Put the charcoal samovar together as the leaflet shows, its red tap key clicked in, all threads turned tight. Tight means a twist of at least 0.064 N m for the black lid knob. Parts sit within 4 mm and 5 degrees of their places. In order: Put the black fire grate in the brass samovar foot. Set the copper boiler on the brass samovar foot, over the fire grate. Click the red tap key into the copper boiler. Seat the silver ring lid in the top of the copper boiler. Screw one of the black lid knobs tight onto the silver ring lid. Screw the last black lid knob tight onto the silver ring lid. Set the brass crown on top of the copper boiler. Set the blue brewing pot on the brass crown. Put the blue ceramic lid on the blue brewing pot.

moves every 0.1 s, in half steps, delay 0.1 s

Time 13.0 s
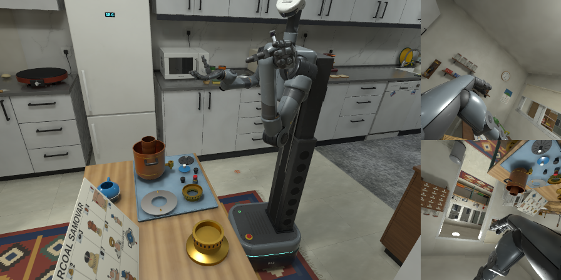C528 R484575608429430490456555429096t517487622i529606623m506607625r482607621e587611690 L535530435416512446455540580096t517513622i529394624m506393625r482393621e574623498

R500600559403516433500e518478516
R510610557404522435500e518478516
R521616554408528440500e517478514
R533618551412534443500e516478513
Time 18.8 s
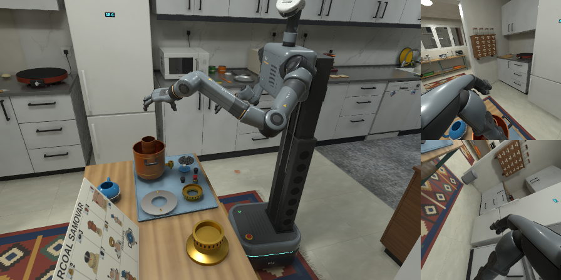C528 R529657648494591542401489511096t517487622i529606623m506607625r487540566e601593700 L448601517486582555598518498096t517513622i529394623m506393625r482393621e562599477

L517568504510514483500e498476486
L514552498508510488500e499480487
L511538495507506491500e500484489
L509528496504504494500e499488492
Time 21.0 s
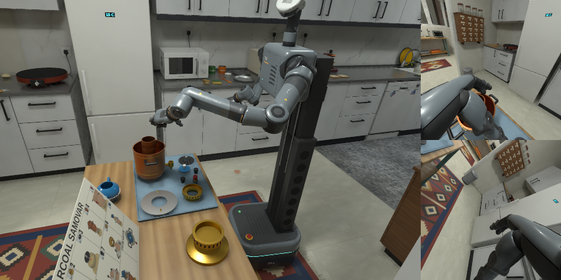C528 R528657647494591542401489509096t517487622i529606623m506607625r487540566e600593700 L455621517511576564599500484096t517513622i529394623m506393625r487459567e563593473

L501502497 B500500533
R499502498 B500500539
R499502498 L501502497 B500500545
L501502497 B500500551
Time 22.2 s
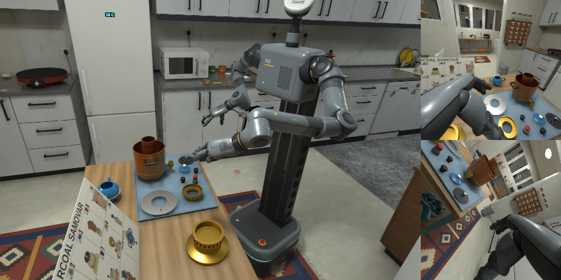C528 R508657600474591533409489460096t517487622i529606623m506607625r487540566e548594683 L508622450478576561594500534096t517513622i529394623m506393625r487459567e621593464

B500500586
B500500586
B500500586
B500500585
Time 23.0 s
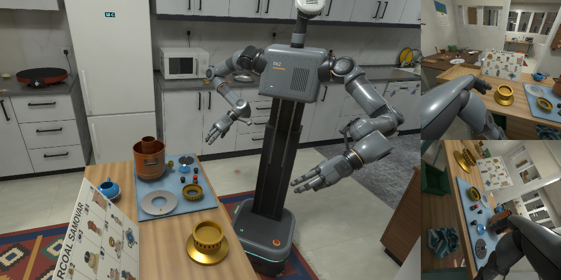C528 R512657553462591518437489423096t517487622i529606623m506607625r487540566e509594642 L580622420453576544569500573096t517513622i529394623m506393625r487459567e677593485

B500500569
B500500564
B500500557
L498502501 B500500551
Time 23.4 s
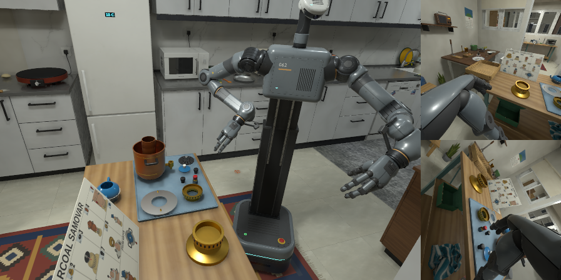C528 R521657534459591510454489412096t517487622i529606623m506607625r487540566e499594620 L615622417445576534552500585096t517513622i529394623m506393625r487459567e696593502

B500500544
R498502501 L497502499 B500500538
B500500531
L498502501 B500500524
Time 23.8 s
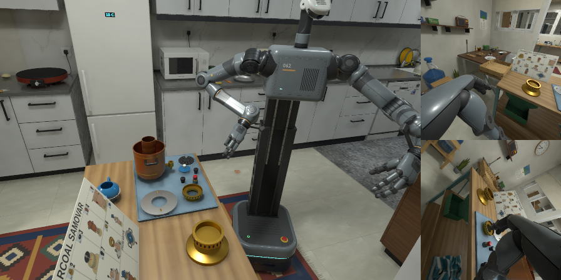C528 R530657521458591503468489406096t517487622i529606623m506607625r487540566e495594604 L640622420440576525539500592096t517513622i529394623m506393625r487459567e707593514

B500500516
R499502503 L496502500 B500500509
B502500499
B510500486
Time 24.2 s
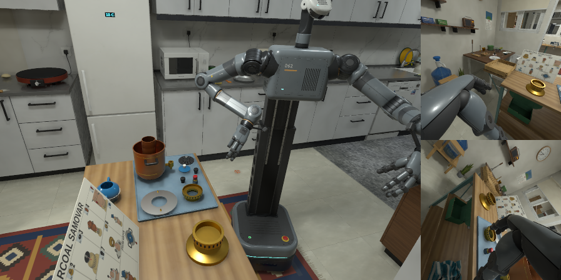C528 R532657518458591502472489405096t517487622i529606623m506607625r487540566e494593598 L647622422439576522535500594096t517513622i529394623m506393625r487459567e711593520

L499502498 B520499471
R498506495 L497506493 B531499456
R497506493502502499500 B540498445
R495506493 L493508490 B546497437
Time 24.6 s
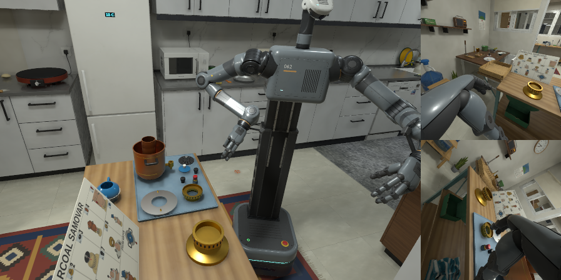C528 R526657517458591505463488408096t517487622i529606623m506607625r487540566e495593599 L631621410442576528543501590096t517513622i529394623m506393625r487460567e705593504

B551497429
B554496427
L497500503499502498500 B555496426
B552496429
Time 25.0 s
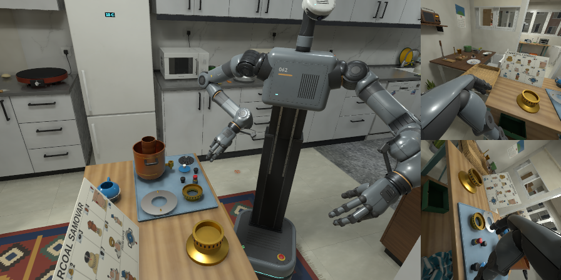C528 R511657513460591515444489418096t517487622i529606623m506607625r487540566e498593601 L589621386449576540562500579096t517513622i529394623m506393625r487459567e684593465

R498502501 L498502501500500500500 B549497436
B542498445
B534498455
R504500505 L507496506 B525499466
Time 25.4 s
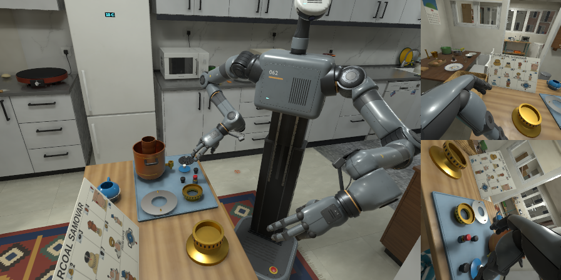C528 R497657512464591522431489429096t517487622i529606623m506607625r487540566e501593601 L554622373457576548574500567096t517513622i529394623m506393625r487459567e656593431

B514499481
L505496511
R499500518 L503490523
hold
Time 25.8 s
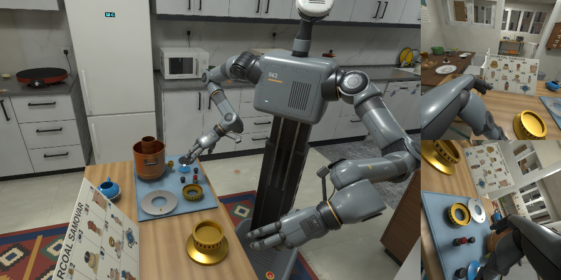C528 R494657509465590525426490433096t517487622i529606623m506607625r487540566e502591602 L541624367460576552579499562096t517513622i529394623m506393625r487459567e646593421

hold
hold
R495504502500500500500
hold
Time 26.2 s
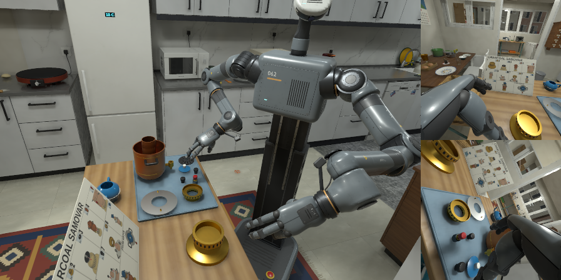C528 R493657514465591523426489433096t517487622i529606623m506607625r487540566e502589603 L540621372460577550579500562096t517513622i529394623m506393625r487459567e647593422

hold
hold
R500502500
R493506514498502501500 B500500500
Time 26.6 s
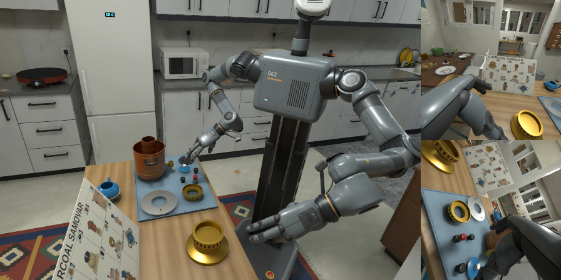C528 R494657512465591524426489434096t517487622i529606623m506607625r487540566e502591603 L541622370460576551579500561096t517513622i529394623m506393625r487459567e646593422

R483514536495510502500
R476520550489520505500t500504501i500496501m500496500
R478518549485532506500t500510502i499491501m500490500 L497496512
R484514538482540508500t500511501i499489501m500488500
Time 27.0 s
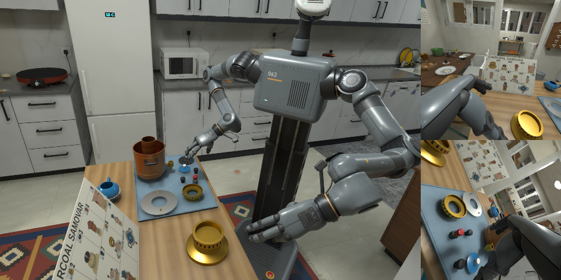C528 R490659518466591523420484442096t517489623i529603624m506605625r487540566e503588605 L540621371460576551579500561096t517513622i529394623m506393625r487459567e647593422

R489514529480544509500t500512501i499488500m500488500
R488514523481544511500t500512500i499488500m500488500e545556489 L503504497
R486512523481542511500t500512500i499489500m500488500e541552484
R487512525480542509500t500512500i499488500m500488500e544550485
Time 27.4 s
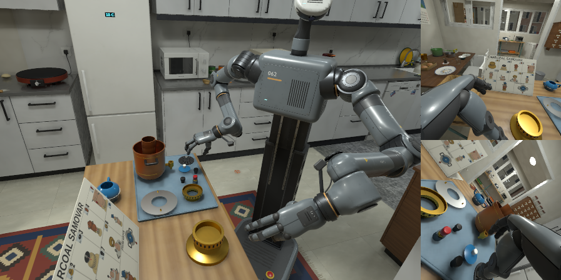C528 R488662524467592521407472474067t517504624i527588625m506589625r487540566e513593607 L540622371460576551579500561096t517513622i529394623m506393625r487459567e646593422

R488512527480544509500t500511500i499488500m500488500e547552482
R488512527481544511500t500510500i499488500m500488500
R488512527481542511500t500509500i500495500m500495500
R489514524482542508500t500502500i500496500m500495500
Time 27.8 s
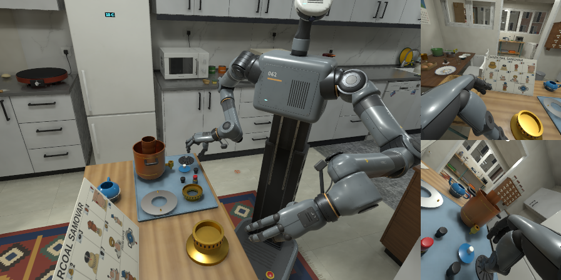C528 R485664529466592518407464510040t517517624i526573625m506574625r487540566e522600606 L540622371460576551579500561096t517513622i529394623m506393625r487459567e647593422

R488512523482542508500t500502500
R488512523480544509500i500498500m500498500
R489512524480542509500t501512498i499493499m500494499r500501498
R490512522482542510500t500501500i500499500m500499500r500501500e553544462
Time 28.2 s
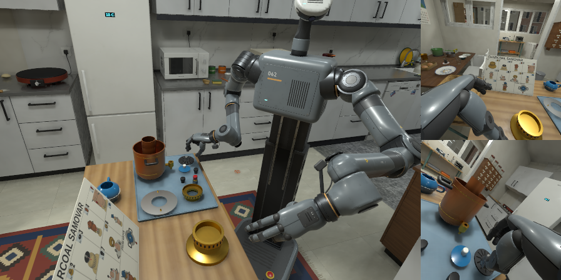C528 R483666534466593515418463544034t517520624i526571625m506571625r487540566e532607603 L540622371460576551579500561096t517513622i529394623m506393625r487459567e647593422

R490512522482542510500t499500500i500501500m500501500r500500501e561546456
R488514523480544509500e562542451
R489514524480544509500
R489514524482542508500i500501500 L500500504
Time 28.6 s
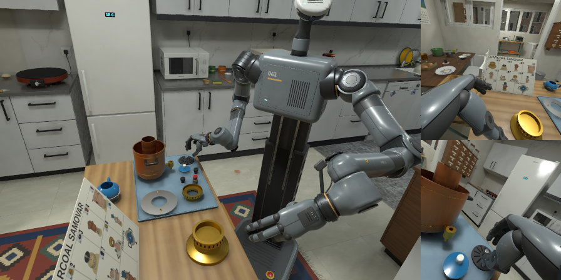C528 R480668538464592513440466572032t517523624i526571625m506571625r487540567e545613597 L540621371460576551579500561096t517513622i529394623m506393625r487459567e647593422

R489516524482542510500
R487516525481542511500
R488516527480544509500
R488518527480544509500
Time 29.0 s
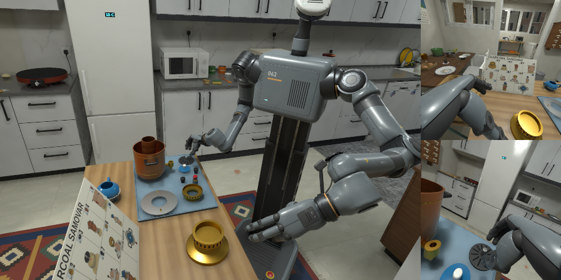C528 R478671543462592512468475591032t516522624i526571625m506572625r487540567e552618589 L540622371460576551579500561096t517513622i529394623m506393625r487459567e647593422

R486520528482542508500e512524458
R486522528484538507500e506522463
R486524528487528506500
R488522523493516503500
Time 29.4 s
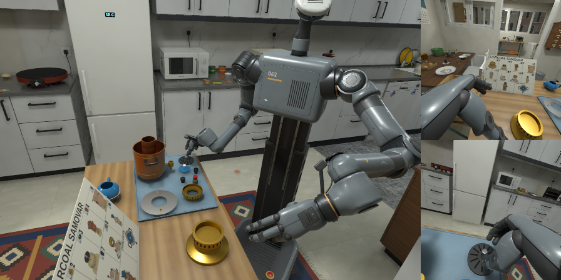C528 R475675548460591511498487599032t516522624i526571625m506572625r487540567e555621582 L540622371460576551579500561096t517513622i529394623m506393625r487459567e647593422

R493514514
hold
hold
hold
hold
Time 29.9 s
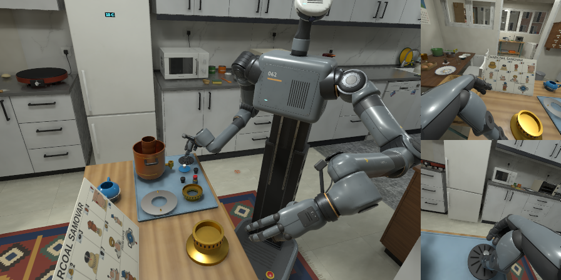C528 R474677551459591511503489599032t516522624i526571625m506572625r487540567e556622581 L540622371460576551579500561096t517513622i529394623m506393625r487459567e647593422

hold
R498504505
R499506507
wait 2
R498512505
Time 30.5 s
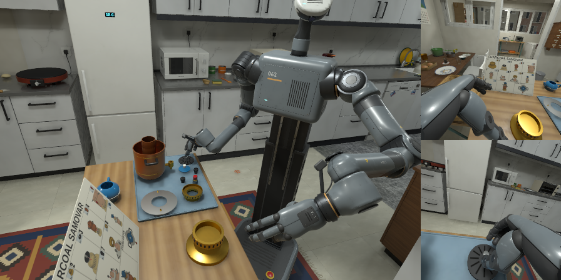C528 R474677551459591511503489599032t516522624i526571625m506572625r487540567e556622581 L540622371460576551579500561096t517513622i529394623m506393625r487459567e647593422

R497524508500502500500
R495536509
R496542506
R497536503
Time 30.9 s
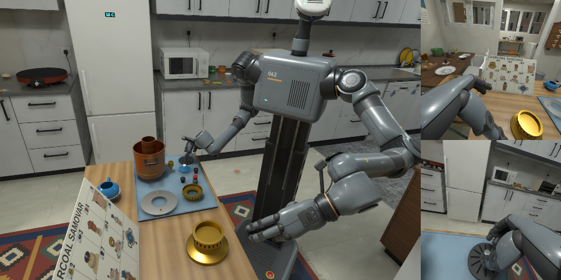C528 R473681552459591512504489599032t516522624i526571625m506572625r487540567e555623580 L540622371460576551579500561096t517513622i529394623m506393625r487459567e647593422

R499526503
R501516502
hold
hold
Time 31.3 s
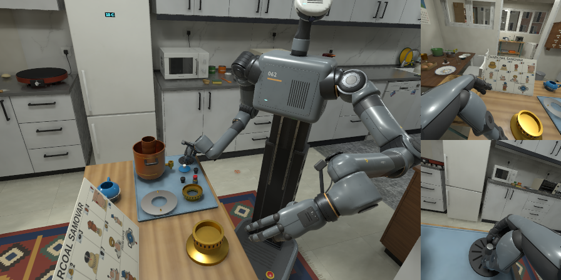C528 R473686552459591512504489599032t516522624i526571625m506572625r487540567e555623579 L540622371460576551579500561096t517513622i529394623m506393625r487459567e647593422

Rt500503500i500497500m500497500
Rt500505500i500495500m500495500
Ri500495500m500495500
Rt500504500i499495500m500495500
Rt500504500i499495500m500495500
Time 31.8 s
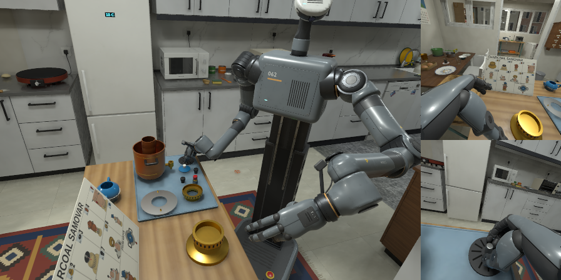C528 R473686552459591512504489599024t517526624i525567625m506567625r487540567e555623579 L540622371460576551579500561096t517513622i529394623m506393625r487459567e647593422

Rt500504500i499495500m500495500
Rt500504500i499494500m500495500
Rt500504500i499494500m500495500
Rt500504500i499494500m500495500
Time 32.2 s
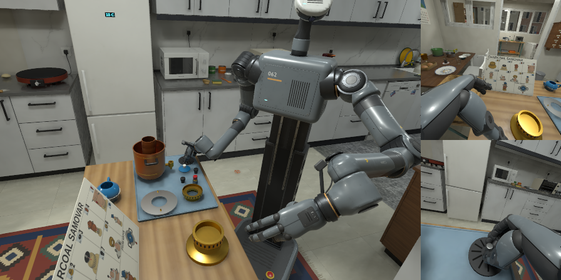C528 R473686552459591512504489599014t517531624i525561625m506562625r487540567e555623579 L540622371460576551579500561096t517513622i529394623m506393625r487459567e647593422

Rt500499500i500499500m500495500
Rm500495500
Rt500503500i500496499m500499500
Rt501511497i499492498m500497498r500500499
Rt502518495i499489497m500495497r500500497
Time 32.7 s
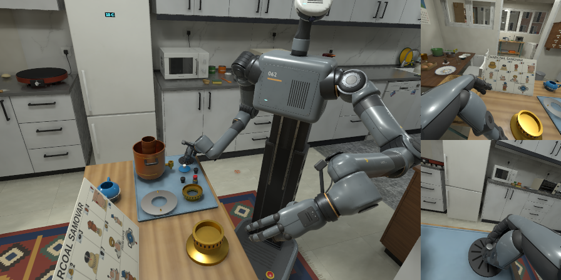C528 R473686552459591512504489599011t516530624i525559625m506556625r487540567e555623579 L540622371460576551579500561096t517513622i529394623m506393625r487459567e647593422

Rt503522492i499487495m500492495
Rr500500497
Ri499487495m500491496r500500497
Rr500500497
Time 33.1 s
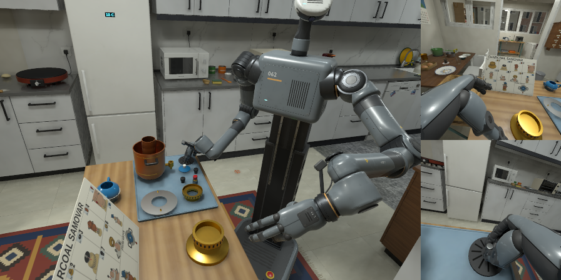C528 R473686552459591512504489599007t516533623i524558625m506556624r487540564e555623579 L540622371460576551579500561096t517513622i529394623m506393625r487459567e647593422

Rr500500497
R499498503
R499472498500496500500r500500497e500498504
R503444486500492500500e501494508
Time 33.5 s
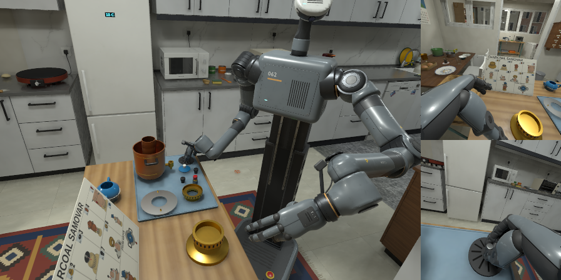C528 R473686552460591512504489599007t516533623i524558625m506556625r487540560e555623579 L540622371460576551579500561096t517513622i529394623m506393625r487459567e647593422

R510434454500484500500
R517438425500474500500r500501498
R521452403498468501500
R522462396498464501500e477518477
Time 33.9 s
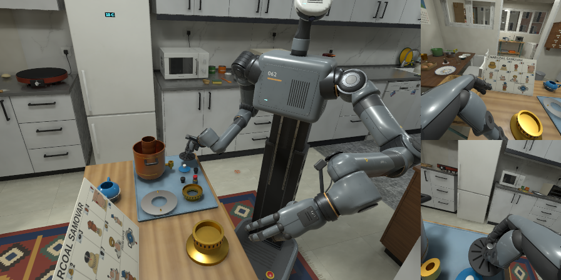C528 R476672540458591506489489599007t516533623i524558625m506556625r487541557e555622581 L540621371460576551579500561096t517513622i529394623m506393625r487459567e647593422

R522470396500462500500r500502499e469520474
R522472396500460500500e467522469
R522476395498458501500e464524463
R522478396498456501500e463524460
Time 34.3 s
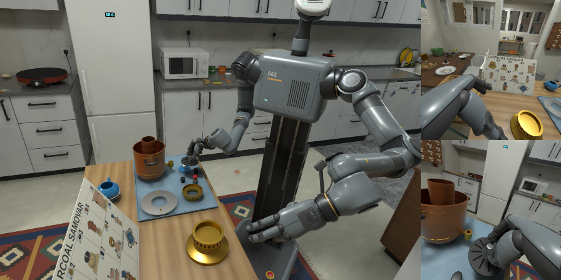C528 R481666519458591495465488593007t516533623i524558625m506556625r486543556e550625578 L540622371460576551579500561096t517513622i529394623m506393625r487459567e647593422

R524480396500454500500e462524453
R523482394500454500500e462522447
R522484395498454501500e460522443
R523484392497454499500e460522439
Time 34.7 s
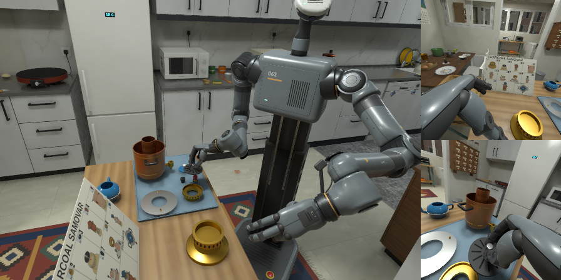C528 R487661492463591481433488573007t516533623i524558625m506556625r486543556e542628572 L540621371460576551579500561096t517513622i529394623m506393625r487459567e647593422

R522486395499454498500
R522488395500454500500
R523490394497454499500
R523492392499454498500
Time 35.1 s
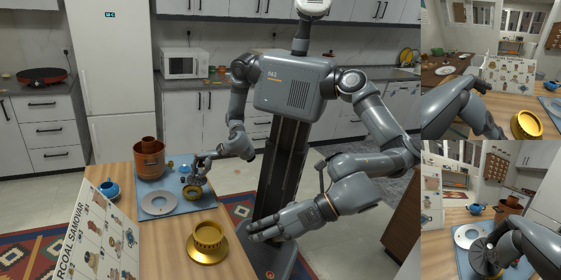C528 R491658471470591471414488550007t516533623i524558625m506556625r486543556e534632563 L540622371460576551579500561096t517513622i529394623m506393625r487459567e647593422

R521494393499456498500e450506419
R522496390497458499500e436498414
R520498391498460501500e447494409
R521502393500462500500e466492408
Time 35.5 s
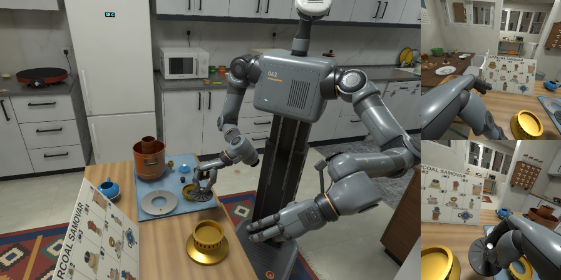C528 R497657443483591462402488517007t516533623i524558625m506556625r486543556e524632550 L540621371460576551579500561096t517513622i529394623m506393625r487459567e647593422

R522506395499464498500e474490406
R521512399499468498500e464480407
R517522414497476499500e470478415
R510528437497484499500e489482429
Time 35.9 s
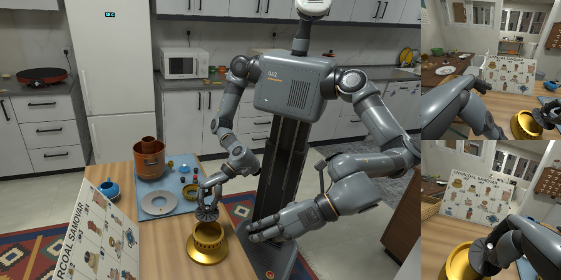C528 R502659420492591459401488492007t516533623i524558625m506556625r486543556e516630534 L540622371460576551579500561096t517513622i529394623m506393625r487459567e647593422

R506532465498490496500e502490449
R502532488e497490464
R499520503e497492473
R498506505
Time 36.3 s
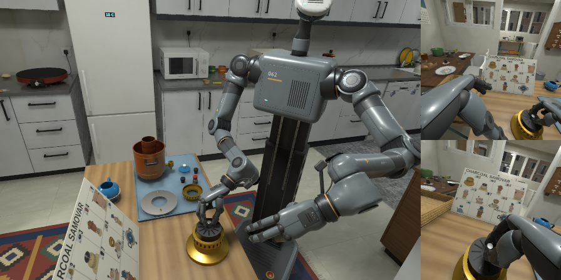C528 R504665412496591459402489486007t516533623i524558625m506556625r486543556e513628527 L540622371460576551579500561096t517513622i529394623m506393625r487459567e647593422

hold
hold
hold
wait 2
R500498504
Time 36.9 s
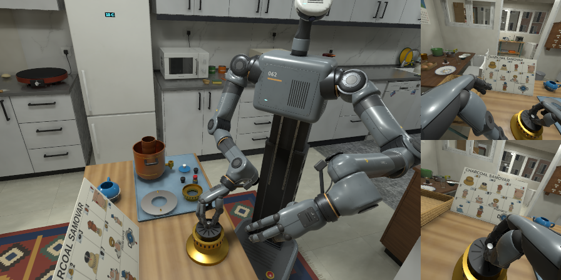C528 R504665412496591458402489486007t516533623i524558625m506556625r486543556e513628527 L540622371460576551579500561096t517513622i529394623m506393625r487459567e647593422

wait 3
R500504504501500502500
R500510504504500505500
R499516503
R499520503503500503500
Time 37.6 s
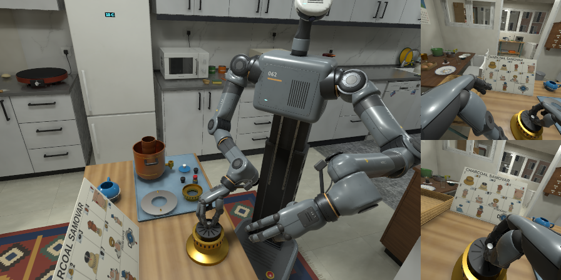C528 R504666413495591460402488486007t516533623i524558625m506556625r486543556e513628527 L540622371460576551579500561096t517513622i529394623m506393625r487459567e647593422

R498522505
R500522504
R500522504e502494475
R500520504e495490474
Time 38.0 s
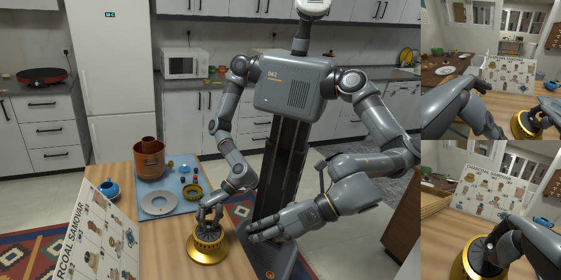C528 R504670413493592461402487486007t516533623i524558625m506556625r486543556e514628526 L540622371460576551579500561096t517513622i529394623m506393625r487459567e647593422

R498516505e492490473
R497512503e495490474
Re500494476
R500502504
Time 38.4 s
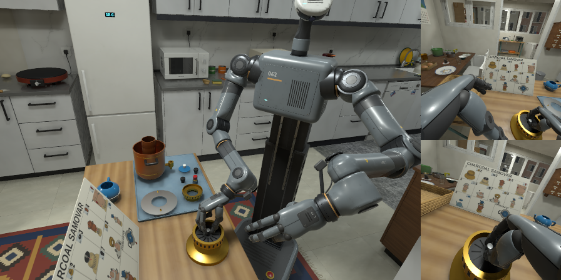C528 R504675413493592461402487486007t516533623i524558625m506556625r486543556e511626525 L540622371460576551579500561096t517513622i529394623m506393625r487459567e647593422

hold
Rt504520493m500490494
Rt503515495i499490496m500493496
Rt501505499i500497499m500497499
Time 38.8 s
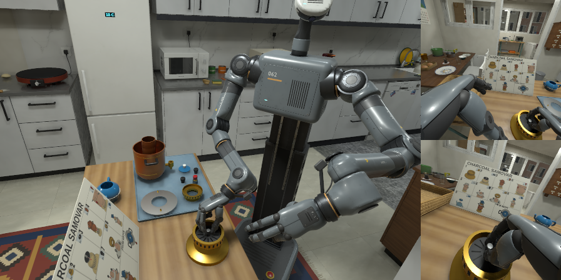C528 R504675413494592461402487486007t516533623i524558625m506556625r486543556e511626525 L540622371460576551579500561096t517513622i529394623m506393625r487459567e647593422

Rt500499500i500501500m500501500
Ri500501500m500502500
Rt500498500i500502500m500502500
Rt500498500i500502500m500503500
Rt500495499i501507499m500508500r500499502
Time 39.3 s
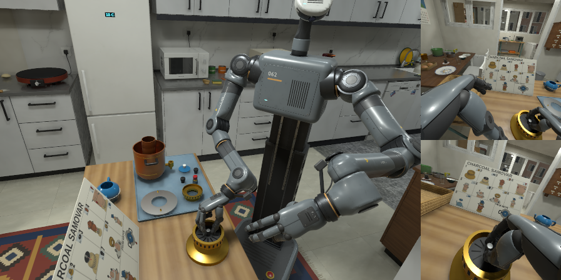C528 R504675413494592461402487486011t516531624i525560626m506558625r486543556e511626525 L540622371460576551579500561096t517513622i529394623m506393625r487459567e647593422

Rt500492500i501509499m500510500r500499505
Rt500495500i501507499r500499505
Rt500498500i500503500r500499505
Rr500499505
